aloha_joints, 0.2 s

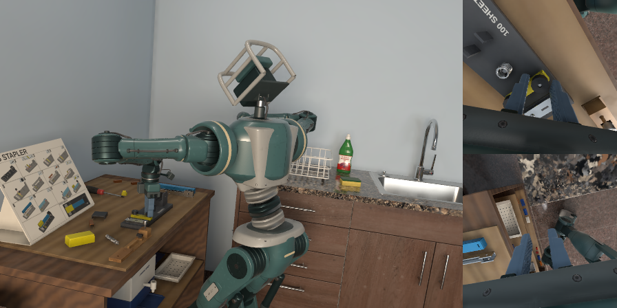R joints 125 72 -119 125 -79 88 -70, 356 -299 182, 0 0 -100, -86 -50 0, 25. L joints 92 70 -111 136 -103 76 135, 304 255 55, 0 0 -100, -93 37 0, 31. Torso joints 386. Base. Camera -863 1128 577, 65 -73 -19, -73 -68 9
[1.613, 1.230, -1.943, 2.367, -1.801, 1.328, 2.360, 0.29, 2.177, 1.253, -2.075, 2.181, -1.379, 1.529, -1.222, 0.23, 0.386, 0.000, 0.000, 0.000]

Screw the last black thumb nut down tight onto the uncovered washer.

[1.587, 1.228, -1.913, 2.361, -1.795, 1.340, 2.642, 0.21, 2.178, 1.253, -2.075, 2.181, -1.379, 1.529, -1.223, 0.23, 0.386, 0.000, 0.000, 0.000]
